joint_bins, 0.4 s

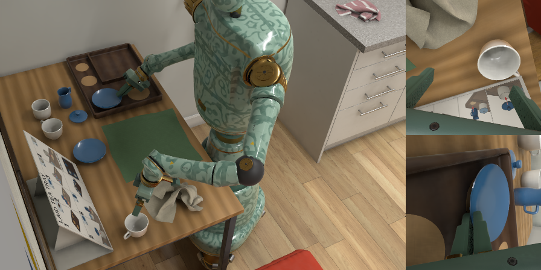R joints -29 16 15 107 46 -30 77, 345 -388 786, 80 0 -60, 60 1 80, 4. L joints 67 51 -82 96 89 -74 28, 503 248 898, 21 -17 -96, 64 77 0, 110. Torso joints 385. Base. Camera 852 1194 2301, -35 -59 -73, -89 46 6

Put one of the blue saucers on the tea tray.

129 128 130 132 129 120 133 51 128 128 128 128 128 128 128 255 128 128 128 128
